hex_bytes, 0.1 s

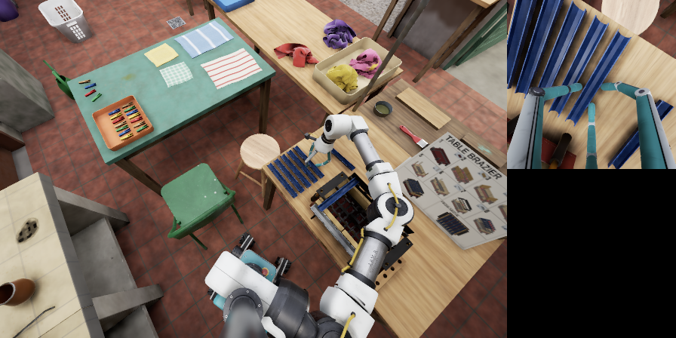R 289 961 463, -10 99 -7, 81 12 57, 44, tips 0 -29 200, 24 15 200, -24 14 200. Base. Camera 976, 0 91 41, 100 0 0

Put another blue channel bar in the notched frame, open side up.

800800800800800800CB380083A8007C97D98008317D9800800800800
